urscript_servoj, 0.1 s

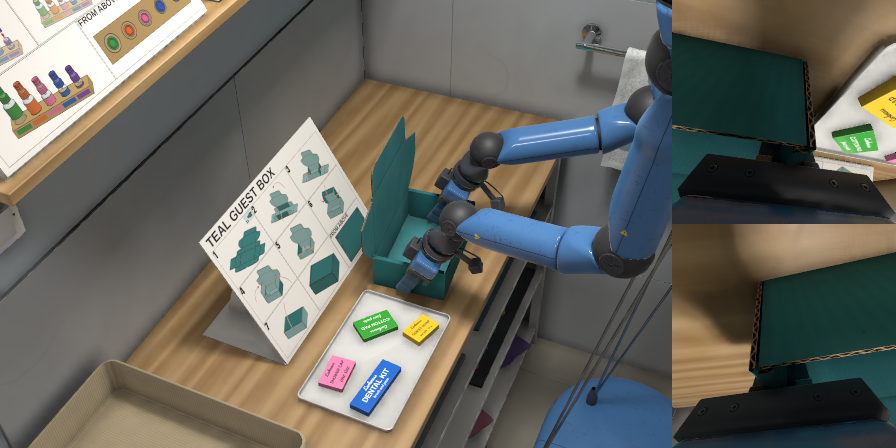R joints -21 7 72 -9 -51 20, 544 -66 23, 47 5 -88, -10 100 0, 13. L joints -11 0 80 -10 -53 21, 519 158 22, 47 4 -88, -10 100 0, 13. Torso joints 830. Base. Camera 3 1328 1309, 37 -65 -66, -89 -45 -6
servoj([-0.3703, 0.1203, 1.2514, -0.1610, -0.8974, 0.3427]) # right
rq_move(220) # right
servoj([-0.1988, -0.0078, 1.4021, -0.1724, -0.9256, 0.3665]) # left
rq_move(220) # left
set_torso([0.830])
set_base([0.000, 0.000, 0.0000])

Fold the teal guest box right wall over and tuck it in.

servoj([-0.3710, 0.1201, 1.2486, -0.1647, -0.8918, 0.3463]) # right
rq_move(244) # right
servoj([-0.1993, -0.0081, 1.3996, -0.1741, -0.9196, 0.3675]) # left
rq_move(245) # left
set_base([0.000, 0.000, -0.0004])
